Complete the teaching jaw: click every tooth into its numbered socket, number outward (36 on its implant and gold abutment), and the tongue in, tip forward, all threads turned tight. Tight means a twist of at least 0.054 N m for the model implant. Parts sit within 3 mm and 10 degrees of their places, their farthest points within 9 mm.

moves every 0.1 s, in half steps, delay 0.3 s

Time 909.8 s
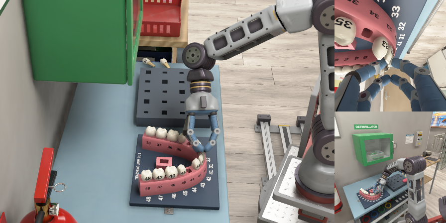C537 R532750545506572431600500508006t518487647i518509647m482507647r482493648e610659576

Rt500537472i500447449m500450449r500550448
R500492500r500550449
R500466500m500450450
R498454499497500501500t500521488i500464477m500466477r500534477
R498472499t500501500i500496499m500496499r500504499
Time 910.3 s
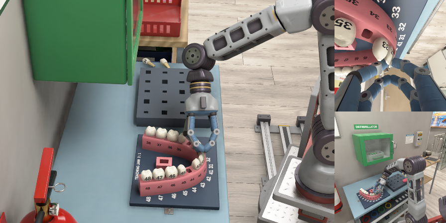C537 R532750545506572431600499508002t518491645i518509647m482505646r482496646e610658576

Rt500499500i500500501m500500501r500500501
Rt500499500i500501500m500500499r500500499
R500500500498500499500m500500499r500500499
Rt500499500i500500499
Rt500496500i500503499m500503499r500497499
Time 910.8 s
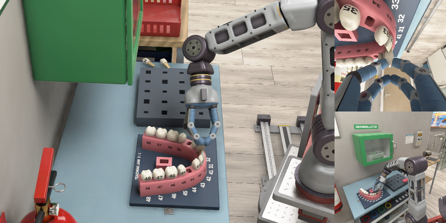C537 R532744545506571430600500508006t518488646i518510648m482507648r482494648e613658575

Rt500490500i500510498m500510499r500490499
Rt500487501i500512499m500514500r500485500
Rt500491501i500509500
Rt500497501
Rt500501500m500503500
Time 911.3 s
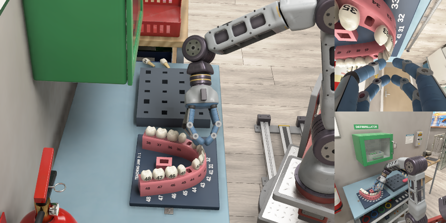C537 R532744545506571429600499508019t518481646i518516646m482512646r482488646e612658576

Rt500502500
Rt500502500
hold
R500508500
R500518500
R500526500
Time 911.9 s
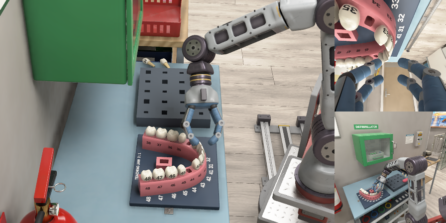C537 R532744545506571429600499508029t518477647i518522646m482522647r482478647e612658576

R502528501
R502528501
R499526502
R500518500
hold
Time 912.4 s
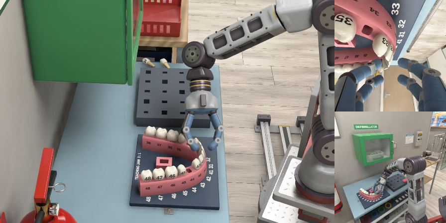C537 R532750545506571429600499508029t518478647i518522646m482522647r482478647e610659576

R500500500
Rt500501500m500499500r500501500
Rt500504500i500496500m500496500r500505500
Rt500505500i500495500m500495500r500506500
Rt500505500m500495500r500506500
Rt500505500i500495500m500495500r500506500
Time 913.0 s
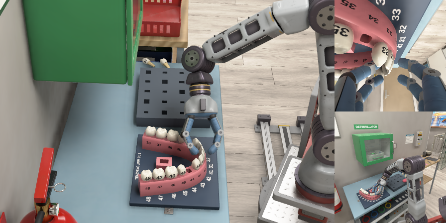C537 R532752545506571429600499508027t518479647i518522647m482521647r482479647e608659576

Rt500505500i500495500m500495500r500506500
Rt500505500i500495500m500495500r500506500
Rt500503500i500495500m500495500r500506500
Rt500499500i500499500m500495500r500506500
Rm500495500r500506500
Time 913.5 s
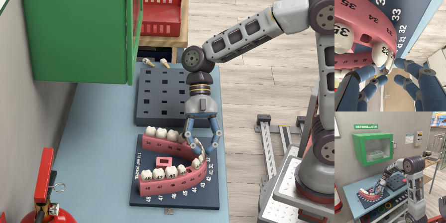C537 R532752545506571429600499508013t518486647i518515647m482514647r482488647e608659576

Rt500500499i500500499m500495500r500502499
Rm500495500r500501499
Rt500508497i500490496m500492496r500511495
hold
Rt500506498
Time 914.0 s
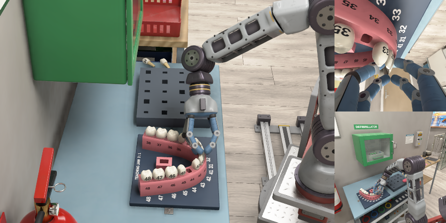C537 R532752545506571429600499508013t518485647i518515647m482507647r482492647e608659576

Rt500506498i500490497m500493497r500511496
Rt500508497i500489496m500491496r500511495
Ri500487495m500490495r500512494
R500490500t500509496i500486494m500488494r500513493
R500478500t500510496i500485494m500487494r500515493
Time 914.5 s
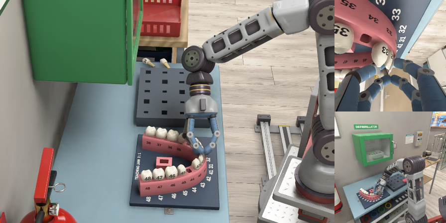C537 R532752545506571429600499508010t518487646i518513646m482507646r482495647e608659576

R500478500t500511495i500484493m500486493r500516492
Rt500512495i500483492m500485492r500517491
Rt500513494i500481491m500483491r500518490
Ri500480491m500482491r500519489
Rt500514493i500479490m500481490r500520488
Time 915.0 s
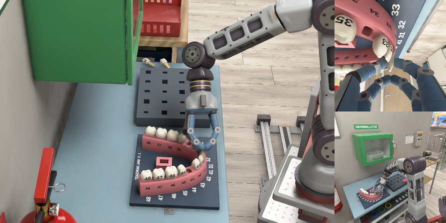C537 R532749545506571430600499508009t518487646i518512646m482506646r482496646e610658576

R500510500t500515493i500478489m500480489r500521487
R500522500499500502500
R500526500
R500522500
R499518502t500516493i500476488m500478488r500523487
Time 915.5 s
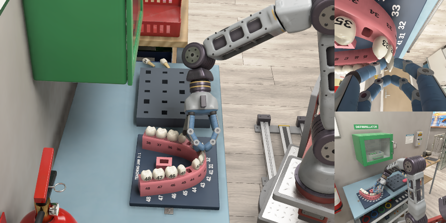C537 R532751545506570429600500508009t518488646i518512646m482506645r482496646e609659576

R500522500t501519491i500472486m500474485r500527484
R500524500t501520491i500471485m500473484r500528483
R500526500t501521490i500470484m500472483r500529481
Rt501521489i500469483m500471482r500529480
Rt501522488i500468482m500470481r500530479
